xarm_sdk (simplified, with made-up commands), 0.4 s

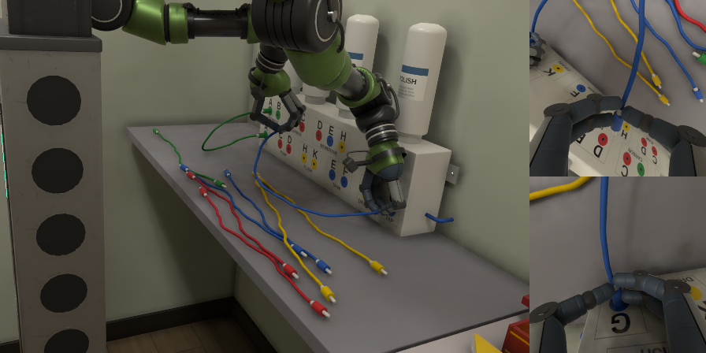R 485 -79 38, 11 -1 -99, 11 99 0, 2, tips 0 -12 128, 12 3 131, -12 11 131. L 374 152 150, 33 -10 -94, -55 79 -28, 3, tips 0 13 128, 12 -4 130, -12 -11 131. Base. Camera -190 -803 436, 46 82 -34, 89 -46 9
right.set_servo_cartesian([485.3, -78.9, 38.2, 180.0, 6.5, 174.0])
right.set_gripper_position(12)
right.move_thumb(0.0, -12.0, 127.6)
right.move_index(11.5, 3.2, 130.5)
right.move_middle(-11.5, 10.6, 130.9)
left.set_servo_cartesian([374.4, 152.1, 149.6, -163.4, 11.7, -141.9])
left.set_gripper_position(19)
left.move_thumb(0.0, 12.7, 128.4)
left.move_index(11.5, -3.6, 130.5)
left.move_middle(-11.5, -10.8, 130.6)
base.move(0.0, 0.0, 0.0)

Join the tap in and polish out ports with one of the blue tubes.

right.set_servo_cartesian([486.0, -77.6, 38.9, 179.6, 7.0, 173.0])
right.set_gripper_position(0)
right.move_thumb(0.0, -1.0, 121.0)
right.move_index(11.5, -6.2, 124.5)
right.move_middle(-11.5, 1.0, 125.3)
left.set_servo_cartesian([376.4, 151.8, 148.8, -163.6, 11.5, -141.9])
left.set_gripper_position(0)
left.move_thumb(0.0, 7.6, 125.4)
left.move_index(11.5, 1.2, 127.6)
left.move_middle(-11.5, -5.9, 128.4)
base.move(0.1, 0.0, 0.0)
